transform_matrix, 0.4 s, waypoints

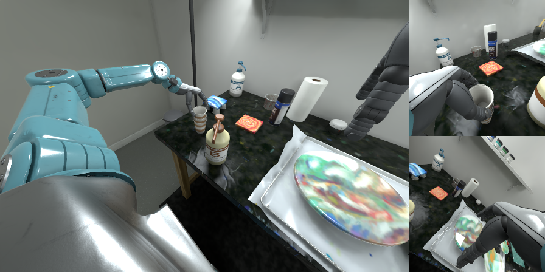R 409 26 376, 0 0 -100, 100 0 0, 96, tips 15 -12 123, 21 106 124, 4 106 125. L 509 453 122, 0 -50 -87, -100 1 0, 58, tips 15 -9 124, 21 -82 125, 4 -81 125. Camera 161 59 470, 50 52 -70, 72 -69 0
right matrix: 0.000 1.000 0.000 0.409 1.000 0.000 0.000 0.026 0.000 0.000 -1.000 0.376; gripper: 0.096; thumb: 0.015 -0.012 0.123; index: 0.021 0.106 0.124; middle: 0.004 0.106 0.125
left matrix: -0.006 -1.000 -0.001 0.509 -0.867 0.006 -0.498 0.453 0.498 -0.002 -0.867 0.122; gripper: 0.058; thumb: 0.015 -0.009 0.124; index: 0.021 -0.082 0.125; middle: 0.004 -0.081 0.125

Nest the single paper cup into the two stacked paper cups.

left matrix: -0.006 -1.000 0.000 0.509 -0.868 0.005 -0.497 0.453 0.497 -0.003 -0.868 0.115; gripper: 0.059; thumb: 0.015 -0.008 0.124; index: 0.021 -0.083 0.125; middle: 0.004 -0.082 0.125
